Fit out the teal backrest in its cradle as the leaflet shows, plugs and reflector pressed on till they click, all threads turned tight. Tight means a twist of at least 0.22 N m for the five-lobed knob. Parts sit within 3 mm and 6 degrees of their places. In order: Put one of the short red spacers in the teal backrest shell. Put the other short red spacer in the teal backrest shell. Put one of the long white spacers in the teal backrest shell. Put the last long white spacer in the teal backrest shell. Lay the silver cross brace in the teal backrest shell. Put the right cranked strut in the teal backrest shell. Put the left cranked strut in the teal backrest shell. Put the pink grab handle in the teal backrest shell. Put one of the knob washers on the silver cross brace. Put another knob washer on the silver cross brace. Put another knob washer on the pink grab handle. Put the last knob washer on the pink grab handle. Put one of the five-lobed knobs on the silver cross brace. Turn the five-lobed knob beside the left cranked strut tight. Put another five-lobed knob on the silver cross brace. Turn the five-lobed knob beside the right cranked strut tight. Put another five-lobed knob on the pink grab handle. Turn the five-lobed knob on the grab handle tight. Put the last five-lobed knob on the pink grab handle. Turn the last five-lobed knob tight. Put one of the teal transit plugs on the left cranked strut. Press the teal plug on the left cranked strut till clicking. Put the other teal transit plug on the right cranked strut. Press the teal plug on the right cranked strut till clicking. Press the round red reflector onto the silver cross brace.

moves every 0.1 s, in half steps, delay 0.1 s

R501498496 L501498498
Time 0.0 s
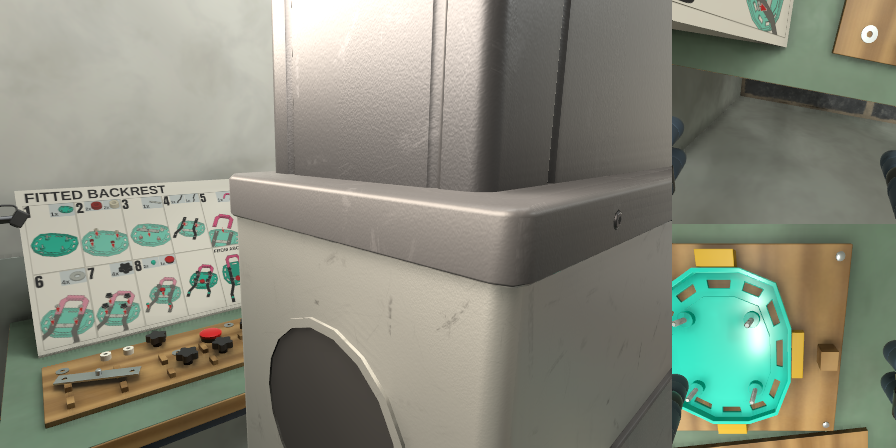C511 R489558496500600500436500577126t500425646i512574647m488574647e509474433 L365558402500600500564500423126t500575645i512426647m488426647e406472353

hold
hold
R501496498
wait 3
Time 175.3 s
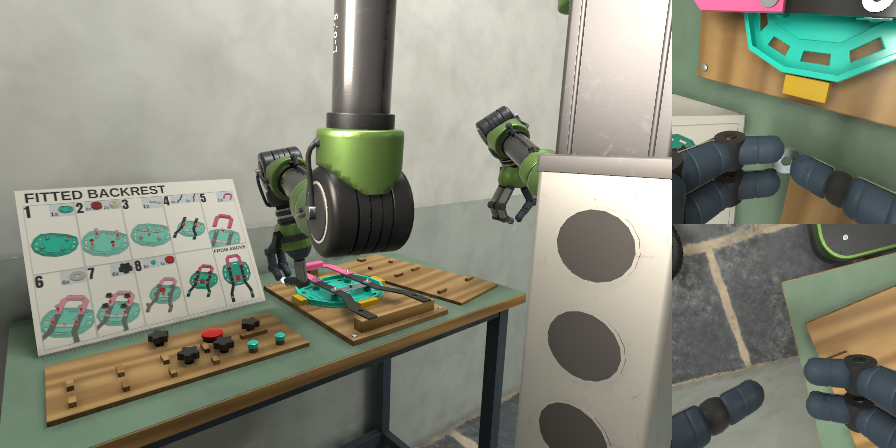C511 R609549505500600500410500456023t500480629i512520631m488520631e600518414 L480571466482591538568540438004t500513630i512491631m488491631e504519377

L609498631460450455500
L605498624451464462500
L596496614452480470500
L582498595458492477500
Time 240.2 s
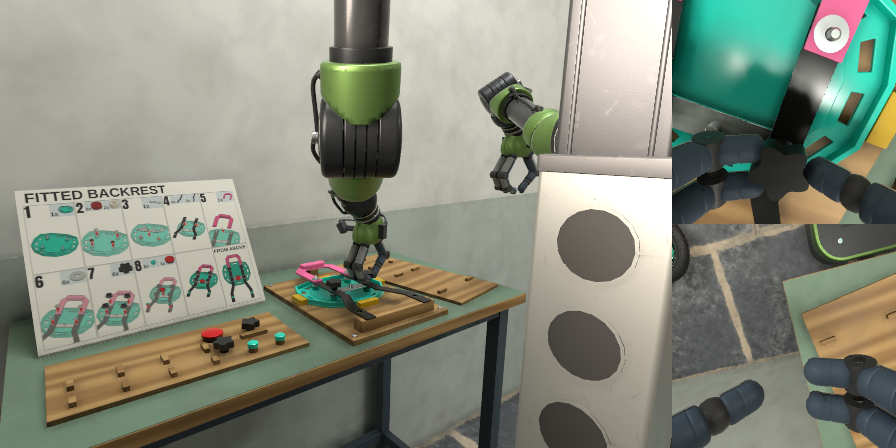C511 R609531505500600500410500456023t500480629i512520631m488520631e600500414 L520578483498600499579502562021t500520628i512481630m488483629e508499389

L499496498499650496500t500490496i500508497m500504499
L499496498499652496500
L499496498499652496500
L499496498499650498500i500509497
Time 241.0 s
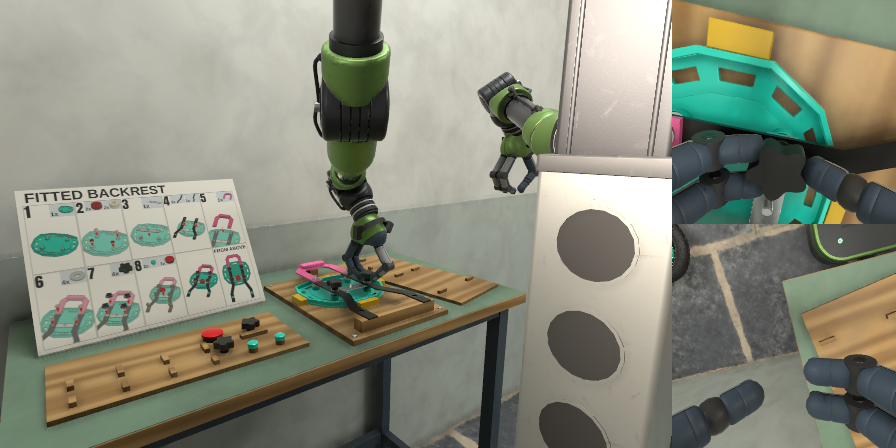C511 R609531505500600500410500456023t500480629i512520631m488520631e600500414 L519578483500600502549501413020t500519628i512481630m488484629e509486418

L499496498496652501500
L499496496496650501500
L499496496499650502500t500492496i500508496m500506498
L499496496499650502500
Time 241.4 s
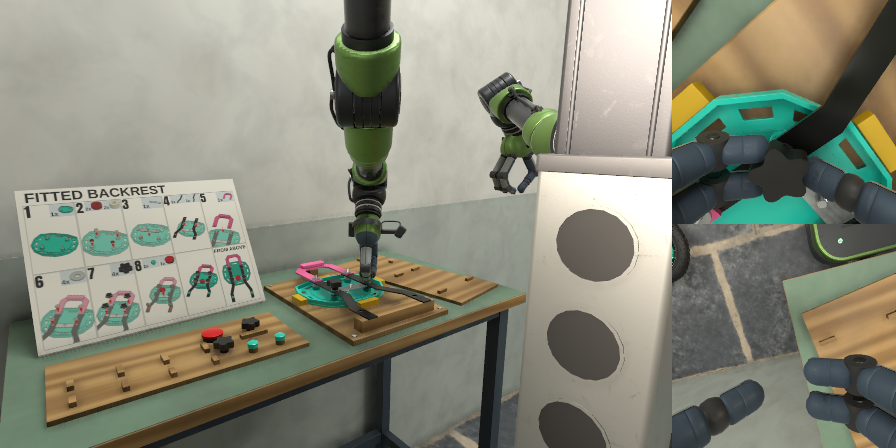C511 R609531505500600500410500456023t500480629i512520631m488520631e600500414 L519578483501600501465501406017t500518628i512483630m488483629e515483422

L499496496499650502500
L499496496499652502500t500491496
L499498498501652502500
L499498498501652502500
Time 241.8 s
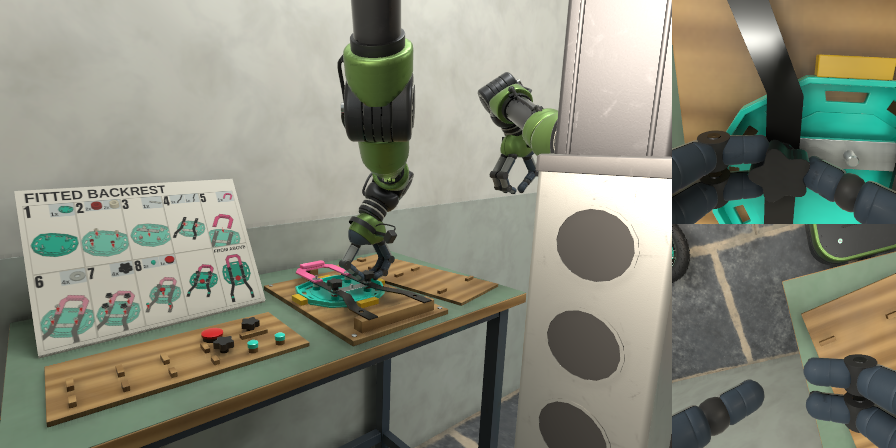C511 R609531505500600500410500456023t500480629i512520631m488520631e600500414 L519578483501600500403501477017t500518628i512483630m488484629e518490410

L499498498501650502500
L499498498502650501500
L501498498502650501500
L501498498502648501500
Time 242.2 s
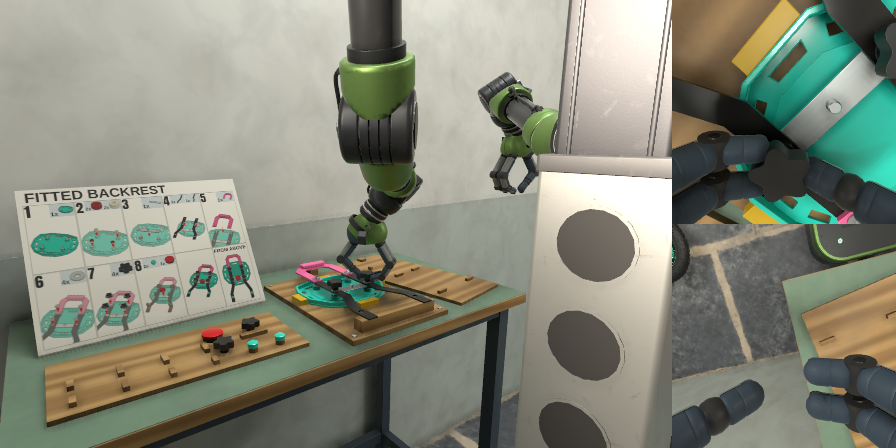C511 R609531505500600500410500456023t500480629i512520631m488520631e600500414 L519578483501600499413502550017t500518628i512483630m488484629e515497394

L501498496502642501500
L501498496504630499500
L501498496504620499500
L501498498504596499500t500495498i500504498m500503499
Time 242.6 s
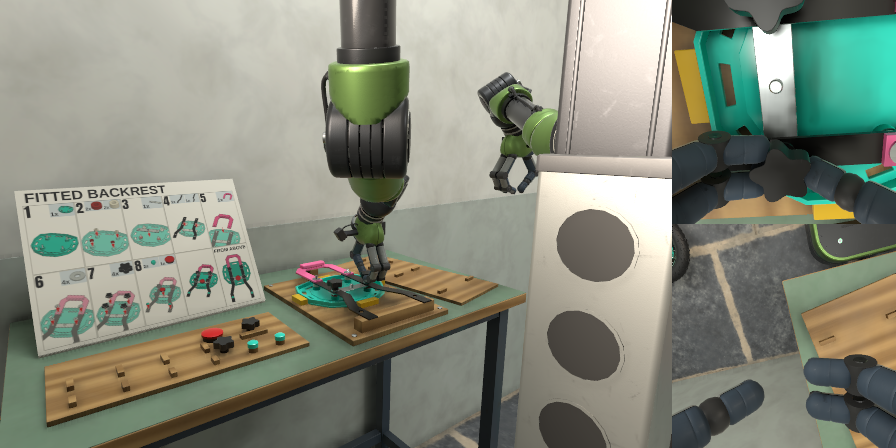C511 R609531505500600500410500456023t500480629i512520631m488520631e600500414 L519578483500600499481501598017t500518628i512484630m488484630e511500384

L501498496t500499500i500501500m500501500
L501498496502522499500t500501500i500499500m500499500
L499498496502500499500t500502500i500497500m500497500
L499500496500476500500t500503499i500496499m500496499
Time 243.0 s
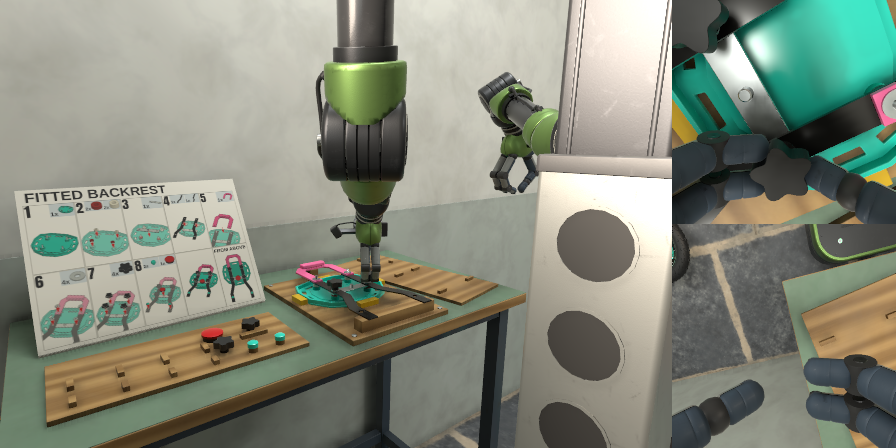C511 R609531505500600500410500456023t500480629i512520631m488520631e600500414 L519578483500600500497500600020t500520629i512482630m488483630e510500383

L499500496500444500500t500507500i500492500m500492500
L499498496500414500500t500508500i500493500m500491500
L499498498501390502500t500507500m500494501
L498498501502372501500t500505500
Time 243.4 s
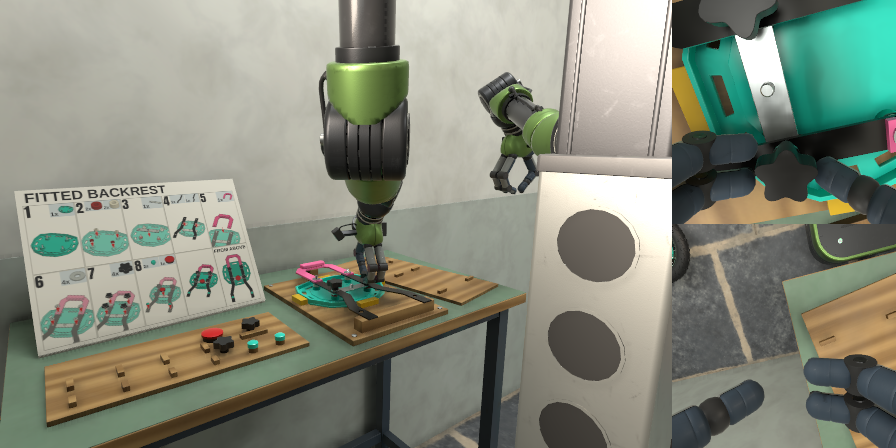C511 R609531505500600500410500456023t500480629i512520631m488520631e600500414 L519578482500600499450501587038t500529629i512475630m488474630e511500385

L500498500502358501500t500501501
L499496502502352501500t500498500
L500496500501350502500
L500496500501352502500t500498500
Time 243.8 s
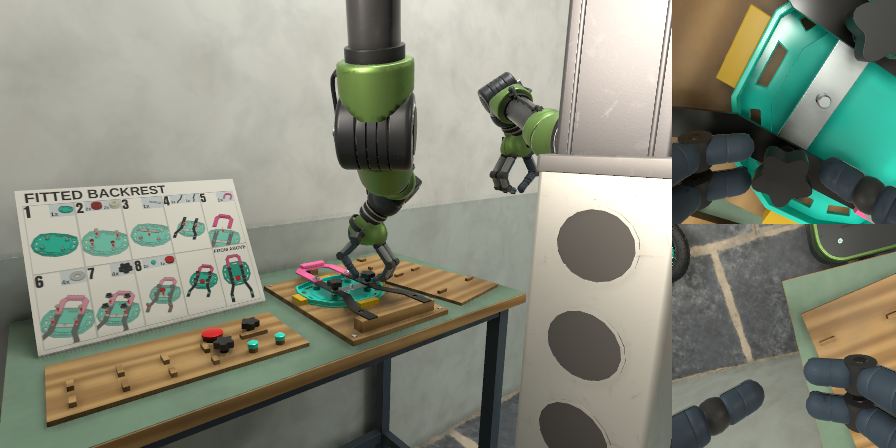C511 R609531505500600500410500456023t500480629i512520631m488520631e600500414 L519578483501600500405501530037t500528629i512474630m488474630e516496397

L499496498499352502500
L499496496498352501500
L499498496498352501500
L499498496500352500500
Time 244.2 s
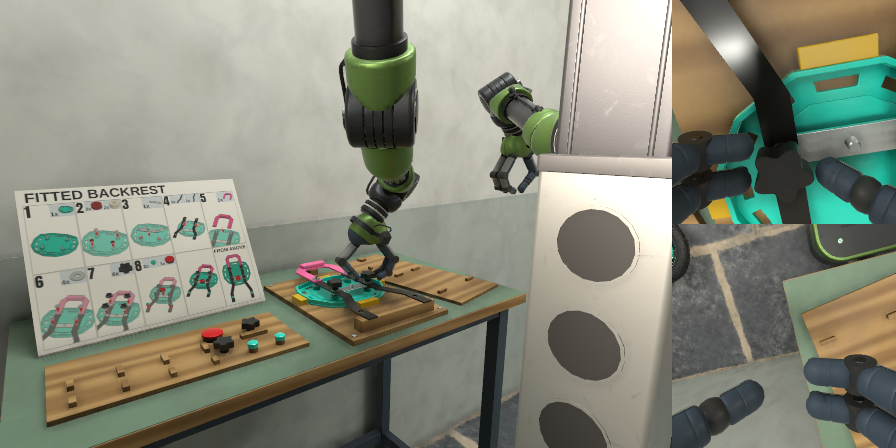C511 R609531505500600500410500456023t500480629i512520631m488520631e600500414 L519578483500600501415500447036t500527629i512474630m488474630e518488414

L499498496500352500500
L499496496499352498500
L501496496499352498500
L501498496499352498500
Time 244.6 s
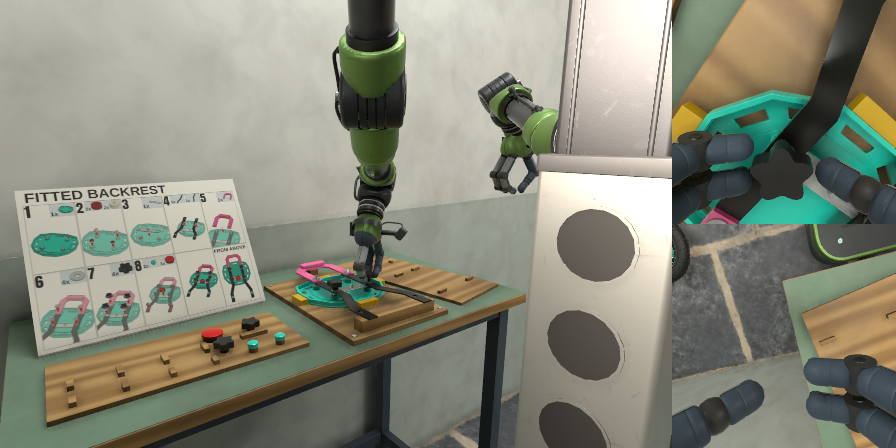C511 R609531505500600500410500456023t500480629i512520631m488520631e600500414 L519578483500600501484501401036t500527629i512474630m488474630e514482423

L501498496500352500500
L499498496500352500500
L499498496499352498500
L501498496501352498500
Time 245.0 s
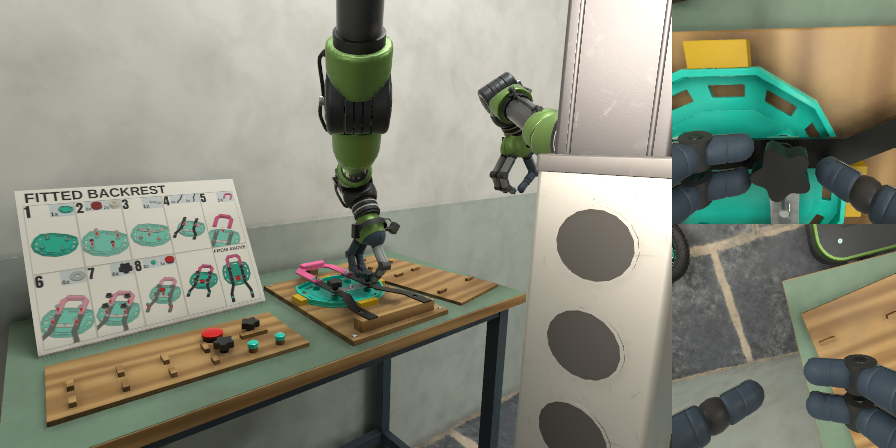C511 R609531505500600500410500456023t500480629i512520631m488520631e600500414 L519578483499600500572501431036t500527629i512474630m488474630e508487417

L501500496501352498500
L501500496502352499500
L501498498502352499500
L501498498502352499500
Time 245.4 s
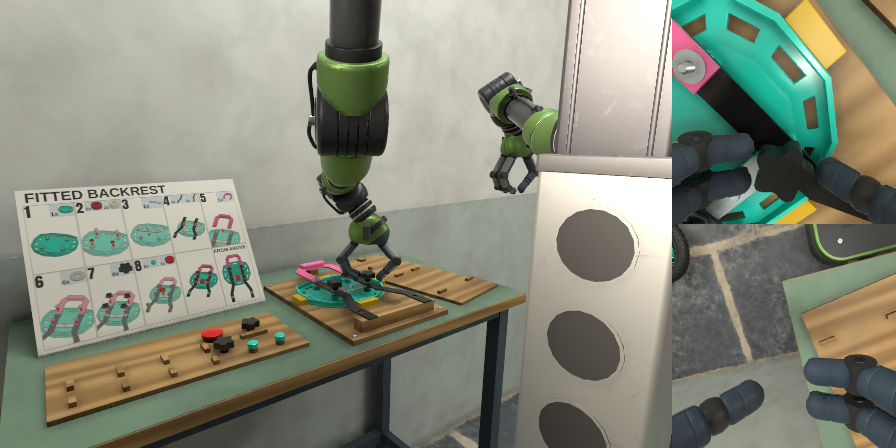C511 R609531505500600500410500456023t500480629i512520631m488520631e600500414 L519578483499600500600501499036t500527629i512474630m488474630e506495401

L501498498502352499500
L499500498502352499500t500499500i500501500m500501500
L500498500502362499500t500495500i500505500m500505500
L501498502504376501500
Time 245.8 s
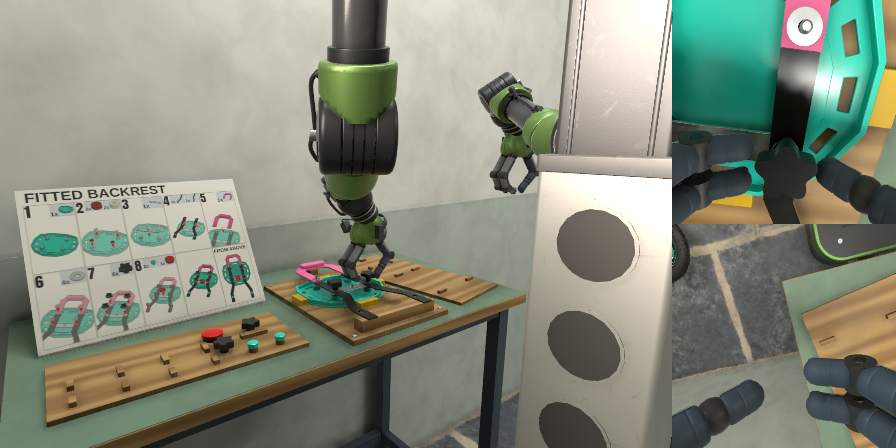C511 R609531505500600500410500456023t500480629i512520631m488520631e600500414 L519578483500600498566501575034t500526629i512475630m488475630e508499387

L501498502504392501500t500501500i500505500m500505500
L501498502504424501500i500505500m500505500
L500498500504458499500i500499500m500505500
L502498499502484499500t500497499i500501500m500501500
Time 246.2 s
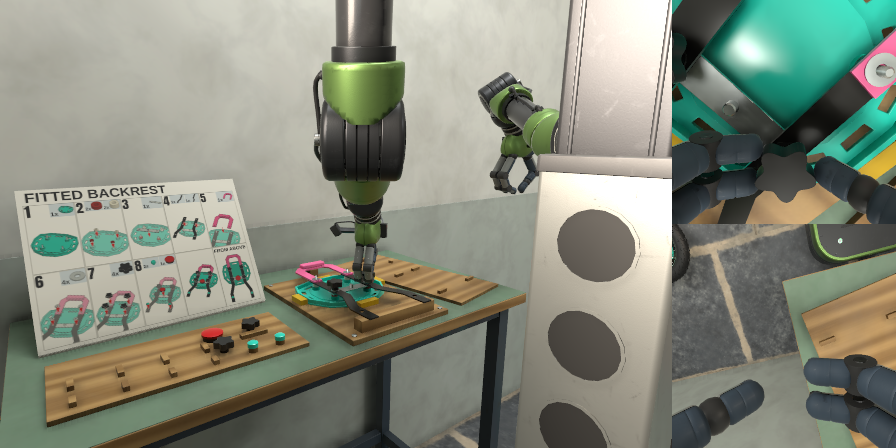C511 R609531505500600500410500456023t500480629i512520631m488520631e600500414 L519578483500600500522500597030t500527630i512480631m488480631e509500383

Lt500492497i500503498m500503498
Lt500489495i500506497m500506496
Lt500492497i500505498m500505497
L501498496500516500500m500505498
